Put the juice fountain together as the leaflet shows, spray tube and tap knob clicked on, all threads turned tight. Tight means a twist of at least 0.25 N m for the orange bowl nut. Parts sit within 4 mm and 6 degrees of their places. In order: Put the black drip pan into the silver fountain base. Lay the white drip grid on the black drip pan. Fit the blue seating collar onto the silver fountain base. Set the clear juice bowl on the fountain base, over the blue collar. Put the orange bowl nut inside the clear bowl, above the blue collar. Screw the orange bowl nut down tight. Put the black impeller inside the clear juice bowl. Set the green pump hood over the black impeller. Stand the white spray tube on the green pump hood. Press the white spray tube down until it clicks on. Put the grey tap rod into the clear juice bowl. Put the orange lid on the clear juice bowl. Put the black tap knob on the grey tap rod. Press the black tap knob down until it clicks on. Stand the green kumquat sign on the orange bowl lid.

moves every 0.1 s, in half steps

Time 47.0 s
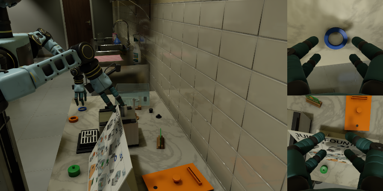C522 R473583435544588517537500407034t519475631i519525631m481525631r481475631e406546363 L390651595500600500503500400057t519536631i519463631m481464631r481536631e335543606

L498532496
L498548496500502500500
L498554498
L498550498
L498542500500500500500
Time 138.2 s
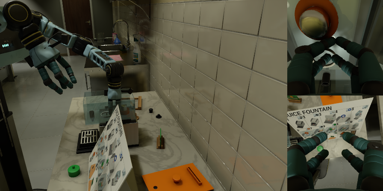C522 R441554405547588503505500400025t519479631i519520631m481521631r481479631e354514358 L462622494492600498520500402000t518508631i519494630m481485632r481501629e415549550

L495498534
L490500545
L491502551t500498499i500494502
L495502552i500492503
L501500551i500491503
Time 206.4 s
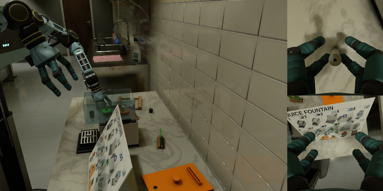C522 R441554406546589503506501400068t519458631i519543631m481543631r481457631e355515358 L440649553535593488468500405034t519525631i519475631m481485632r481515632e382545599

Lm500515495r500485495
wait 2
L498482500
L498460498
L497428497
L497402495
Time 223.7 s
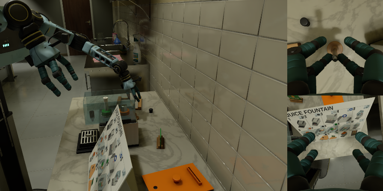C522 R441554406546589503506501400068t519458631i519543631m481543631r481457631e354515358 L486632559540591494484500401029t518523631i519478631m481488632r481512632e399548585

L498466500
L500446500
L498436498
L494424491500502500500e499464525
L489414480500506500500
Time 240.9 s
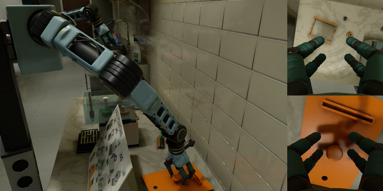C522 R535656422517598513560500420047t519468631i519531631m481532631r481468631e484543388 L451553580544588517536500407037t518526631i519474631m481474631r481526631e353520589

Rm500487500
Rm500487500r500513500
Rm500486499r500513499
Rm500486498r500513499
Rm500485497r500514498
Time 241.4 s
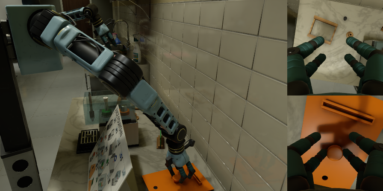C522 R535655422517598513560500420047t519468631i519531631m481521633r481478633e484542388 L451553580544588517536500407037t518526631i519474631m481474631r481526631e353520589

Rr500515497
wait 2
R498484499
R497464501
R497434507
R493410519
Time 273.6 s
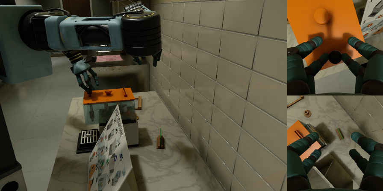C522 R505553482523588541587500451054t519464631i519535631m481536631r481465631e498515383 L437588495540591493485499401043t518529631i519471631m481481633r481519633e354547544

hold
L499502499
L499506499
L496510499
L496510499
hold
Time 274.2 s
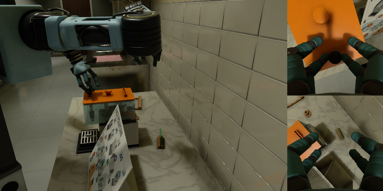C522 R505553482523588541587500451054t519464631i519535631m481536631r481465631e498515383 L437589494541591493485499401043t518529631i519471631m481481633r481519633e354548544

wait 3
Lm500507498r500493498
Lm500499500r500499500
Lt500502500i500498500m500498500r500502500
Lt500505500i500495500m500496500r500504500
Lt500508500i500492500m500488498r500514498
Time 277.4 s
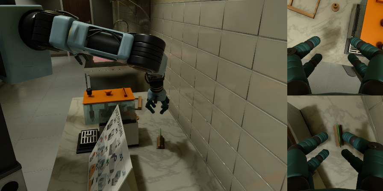C522 R516617488506592539598501482024t519480631i519520631m481520631r481480631e501530398 L417562538541590517538500407050t518533631i519467631m481467631r481533631e323530548

R524630510496482499500 L436458612503456497500
R521622510499484499500 L435458610503458497500
R517598509499488499500 L436462606503464497500
R513570504499492499500 L439466600501468499500
R507540501 L450476581501476499500
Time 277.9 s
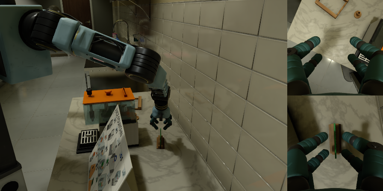C522 R520638490503593537600501492024t519480631i519520631m481520631r481480631e499541410 L404555561537589528561500421050t518533631i519467631m481467631r481533631e310523543

L463484557501484499500
L477490531
hold
hold
L499500499
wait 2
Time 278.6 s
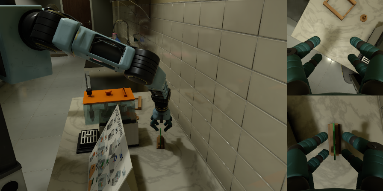C522 R520640490503593537600500492024t519480631i519520631m481520631r481480631e498543411 L400553567536588530565500424050t518533631i519467631m481467631r481533631e306521541

hold
hold
L500498497
hold
L500498497
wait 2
R497512500500498500500
R497528500
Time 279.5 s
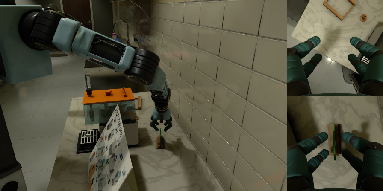C522 R520640490503593537600500492024t519480631i519520631m481520631r481480631e498543411 L401553567536588530565500424050t518533631i519467631m481467631r481533631e307522542

R496542499
R497546500501498499500
R499548499
R499546499
R497542497
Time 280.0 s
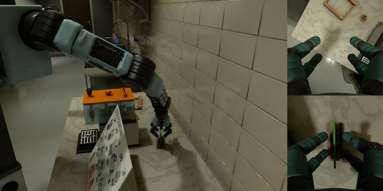C522 R520650490502593537600500494024t519480631i519520631m481520631r481480631e494549416 L401553567536588530565500424050t518533631i519467631m481467631r481533631e307522542

R499536499
R499524499
hold
hold
hold
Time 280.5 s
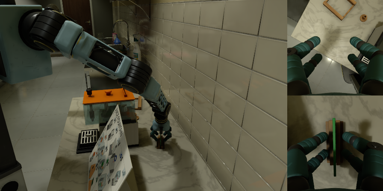C522 R520655490503593538600500493024t519480631i519520631m481520631r481480631e492552418 L401553567536588530565500424050t518533631i519467631m481467631r481533631e307522542

hold
Rt500505500i500495500m500494500r500505500
hold
Rt500505500i500495500r500505500
Rt500505500i500495500m500494500r500505500
Rt500505500i500495500m500494500r500505500
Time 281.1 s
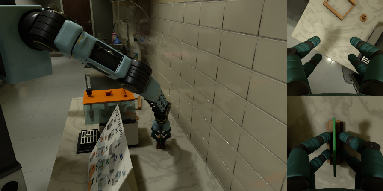C522 R520655490503593538600500493011t519487631i519514631m481513631r481486631e492552418 L401553567536588530565500424050t518533631i519467631m481467631r481533631e307522542

Rt500505500i500495500m500494500r500505500
Rt500505500i500495500m500494500r500505500
Rt500505500i500495500m500494500r500505500
Rt500505500i500495500m500498500r500505500
Rt500503499i500495498m500495498r500505498
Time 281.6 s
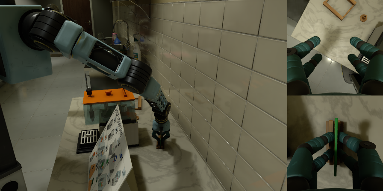C522 R520655490503593538600500493001t519493632i519509632m481508632r481491632e492552418 L401553567536588530565500424050t518533631i519467631m481467631r481533631e307522542

Rt500508496i500487494m500486493r500513494
Rt500513492i500479488m500478487r500520488
Rt500514492i500478487m500477486r500522487
Rr500521488
Ri500479488m500478487
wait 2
R499482499
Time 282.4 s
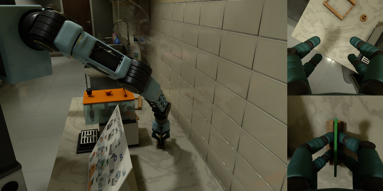C522 R520655490503593538600500493000t519493630i519508631m481506631r481492631e492552418 L401553567536588530565500424050t518533631i519467631m481467631r481533631e307522542

R499462499
R499438499
R499418501
R493396507501496501500
R486380514504494501500
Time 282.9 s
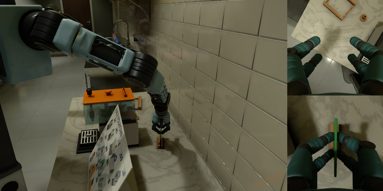C522 R520642491503593538600499494000t519493630i519508631m481506631r481492631e497544412 L401553567536588530565500424050t518533631i519467631m481467631r481533631e306522542

R473374521507490501500
R462372527510488501500e520442466
R450376532510486501500
R442380535511484503500
R435382534511482503500
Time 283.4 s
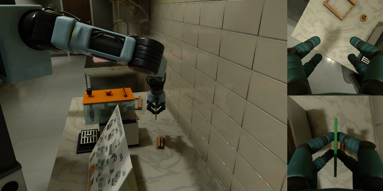C522 R512616497499590544600500502000t519493630i519508631m481506631r481492631e501533405 L401553567536588530565500424050t518533631i519467631m481467631r481533631e307521542

R431384532510482501500
R429382523510484501500
R429382514507484501500
R419390504507484501500
R407404500506484503500
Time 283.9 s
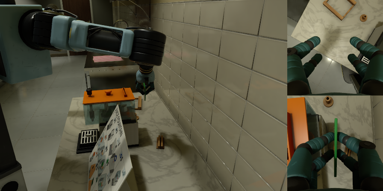C522 R498592501494587549599500513000t519493630i519508631m481506631r481492631e502526400 L401553567536588530565500424050t518533631i519467631m481467631r481533631e307521542

R394430501504488501500
R391454507504490501500
R405476510e504496524
R428488510 L499500499
R458496506
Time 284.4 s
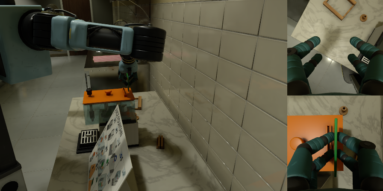C522 R478583503490586551598500519000t519493630i519508631m481506631r481492631e503524401 L400553567536588530565500424050t518533631i519467631m481467631r481533631e307522542

hold
hold
hold
hold
hold
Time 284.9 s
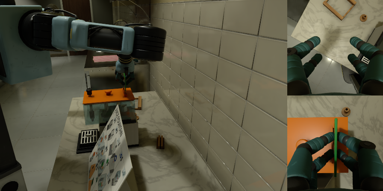C522 R476583503490586551598500520000t519493630i519508631m481506631r481492631e503524403 L401553567536588530565500424050t518533631i519467631m481467631r481533631e307522542

R497506500500496500500
R497514500500494497500
R497520500
R499518499
R499512499
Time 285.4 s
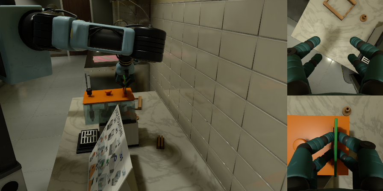C522 R475586504490586550597499522000t519493630i519508631m481506631r481492631e503525403 L401553567536588530565500424050t518533631i519467631m481467631r481533631e307522542

R497506497
hold
R496502496
R494502494
R494502494
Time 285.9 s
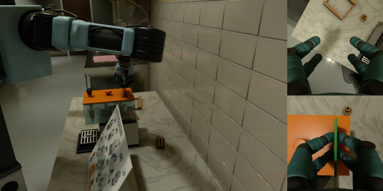C522 R475586503490586550597499522000t519493630i519508631m481507631r481492631e503525403 L400553567536588530565500424050t518533631i519467631m481467631r481533631e307522542

R494500494
R493498496
R493498496
hold
R499502496
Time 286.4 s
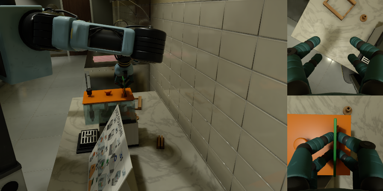C522 R474586503490586550597499522000t519493630i519508631m481507631r481493631e503525403 L401553567536588530565500424050t518533631i519467631m481467631r481533631e307522542

R501504496
hold
R501500496
hold
hold
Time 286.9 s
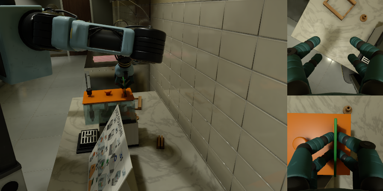C522 R474587502490586550597499522000t519493630i519508631m481507631r481492631e502525403 L400553567536588530565500424050t518533631i519467631m481467631r481533631e307522542

hold
hold
R500500497497500500500
R501502496496500499500
R500504494493500499500
R500506494489500497500
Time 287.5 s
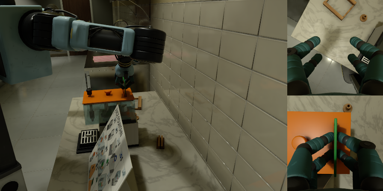C522 R475587502490587548597499522000t519493630i519508631m481507631r481492631e503525403 L401553567536588530565500424050t518533631i519467631m481467631r481533631e307522542

R499508499486500497500
R499508501483500497500
R499510504484500496500t500512494
R499510504486500497500
R497510503
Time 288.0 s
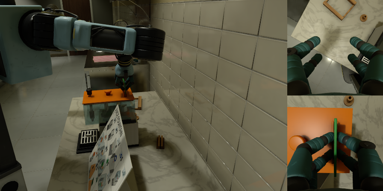C522 R475590503492592538597499522000t519493630i519508631m481507631r481492631e503525409 L400553567536588530565500424050t518533631i519467631m481467631r481533631e307522542

R499508501493500499500
hold
hold
R499500499
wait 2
Rt500506497i500489495m500488494r500511495
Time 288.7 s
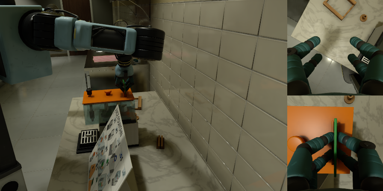C522 R475591503492593536597499522000t519493630i519508631m481507631r481492631e503526412 L400553567536588530565500424050t518533631i519467631m481467631r481533631e307522542

Rt500501500i500501500m500499500r500499500
Rt500498500i500502500m500502500r500498500
Rt500496500i500504500m500504500r500496500
Rt500489500i500510500m500512500r500490500
Rt500487500i500512500m500514500r500488500
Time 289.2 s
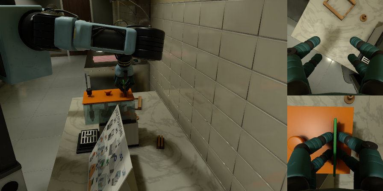C522 R475591503492593536597499522008t519488631i519512631m481511631r481487631e503526412 L400553567536588530565500424050t518533631i519467631m481467631r481533631e307522542

Rt500491500i500509500m500510500r500491500
Rr500496500
hold
hold
hold
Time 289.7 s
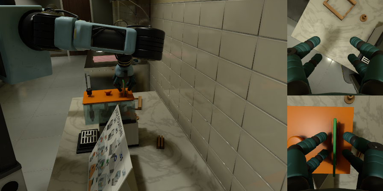C522 R475591503492593536597499522026t519479631i519521631m481521631r481479631e503526412 L400553567536588530565500424050t518533631i519467631m481467631r481533631e307522542

hold
hold
hold
hold
R499496499
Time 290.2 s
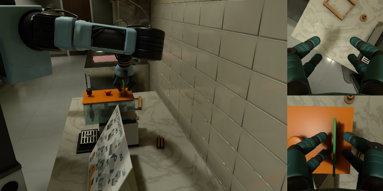C522 R475591503492593536597499522026t519479631i519521631m481521631r481479631e503526412 L400553567536588530565500424050t518533631i519467631m481467631r481533631e307522542

R499482499
R499466499
R500448497
R501438496
R507432490503504500500
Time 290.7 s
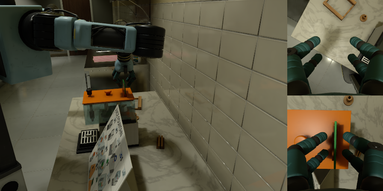C522 R475583503492593536597499522026t519479631i519521631m481521631r481479631e503523411 L400553567536588530565500424050t518533631i519467631m481467631r481533631e307522542

R518430482503508500500
R540426466503514500500
R561424448503518500500
R576426432503524500500
R586432422503528500500
